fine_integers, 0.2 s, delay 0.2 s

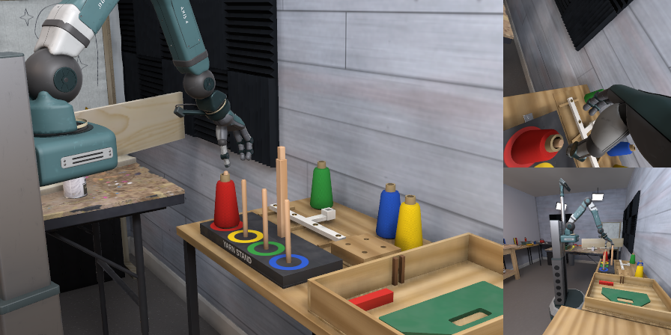R 541 -11 203, 2 -17 -98, 98 20 -1, 66, tips 15 6 125, 24 87 125, 6 87 125. Base. Camera -571 -1180 612, 68 68 -26, 70 -71 -3
54097,-1078,20256,19051,23264,-1793,6624,1478,593,12464,2380,8694,12546,645,8738,12522,0,0,0

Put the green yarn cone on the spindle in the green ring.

65295,-2393,20512,17701,23386,-2250,6632,1489,554,12470,2373,8705,12554,639,8757,12517,-3,0,0
